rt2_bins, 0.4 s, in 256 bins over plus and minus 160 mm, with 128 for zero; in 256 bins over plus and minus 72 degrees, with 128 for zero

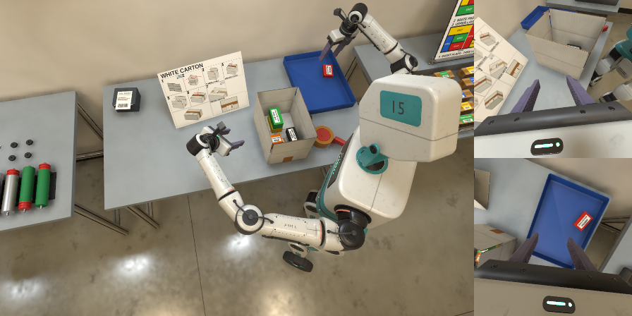R 355 -599 254, 17 -3 -98, -60 -80 -8, 76. L 556 25 254, -19 -68 -71, -96 27 0, 70. Base. Camera 297 530 1264, 18 -38 -91, -89 -46 1

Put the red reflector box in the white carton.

0 117 49 79 126 130 95 103 128 128 128 128 128 128 115 128 128 128
